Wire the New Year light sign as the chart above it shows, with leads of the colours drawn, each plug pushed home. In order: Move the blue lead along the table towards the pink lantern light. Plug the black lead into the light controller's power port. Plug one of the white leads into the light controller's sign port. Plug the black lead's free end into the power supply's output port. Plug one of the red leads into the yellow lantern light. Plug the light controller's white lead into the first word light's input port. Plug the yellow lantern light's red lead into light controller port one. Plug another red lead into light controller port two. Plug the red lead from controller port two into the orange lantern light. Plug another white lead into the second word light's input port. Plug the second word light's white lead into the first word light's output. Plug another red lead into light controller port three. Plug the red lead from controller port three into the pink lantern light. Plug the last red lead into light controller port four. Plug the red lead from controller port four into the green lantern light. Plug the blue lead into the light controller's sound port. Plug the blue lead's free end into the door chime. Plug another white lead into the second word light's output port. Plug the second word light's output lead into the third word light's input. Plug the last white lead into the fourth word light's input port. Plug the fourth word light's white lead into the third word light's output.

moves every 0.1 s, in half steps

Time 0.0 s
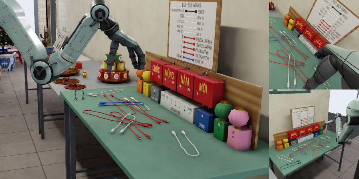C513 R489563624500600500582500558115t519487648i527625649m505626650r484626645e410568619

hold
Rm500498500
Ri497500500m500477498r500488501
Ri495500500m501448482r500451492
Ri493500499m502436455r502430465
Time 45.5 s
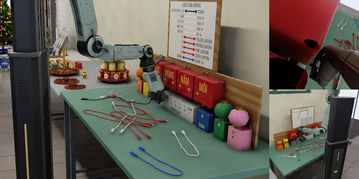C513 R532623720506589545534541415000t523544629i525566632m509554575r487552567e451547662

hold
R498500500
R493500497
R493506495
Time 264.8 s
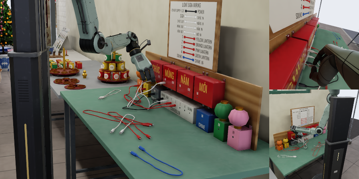C513 R524601731534592517525508403000t522543629i525567631m508554575r487551568e451544675

hold
hold
R504500501
R508502503500500502500
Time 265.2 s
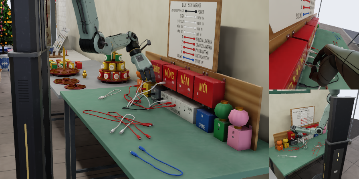C513 R524601732534592517525508403000t522543629i525567631m508554575r487551568e451544676

R508500503
R508500503
R506500501
R506500501
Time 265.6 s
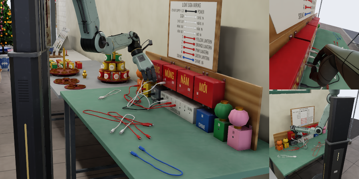C513 R526601732533593517525509403000t522543629i525567631m508554575r487551568e452543677

hold
hold
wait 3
R504500501
R506500501
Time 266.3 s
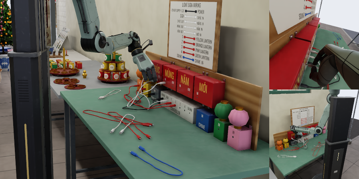C513 R526601732534593517525509403000t522543629i525567631m508554575r487551568e453543677

R508500503
R509500505
R511500504
R513498504
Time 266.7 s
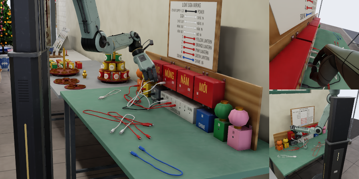C513 R527601733534593517525509403000t522544629i525567631m508554575r487551568e453543678

R511498506
R513498506
R515498506
R515498506
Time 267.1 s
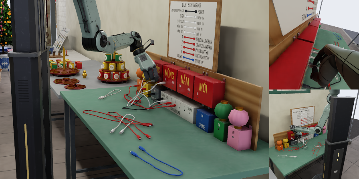C513 R528601733533593517525509403000t519544628i525568632m508554575r487551568e454542679

R515502508
R516504510
R515500508
R513494504
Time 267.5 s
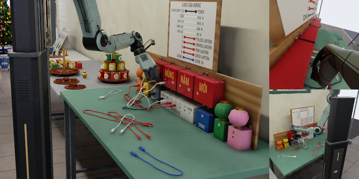C513 R529601734533593517524508403000t519545628i525568632m508554575r487551568e455542680

R511496504t508521488
R509502505
R509502505
hold
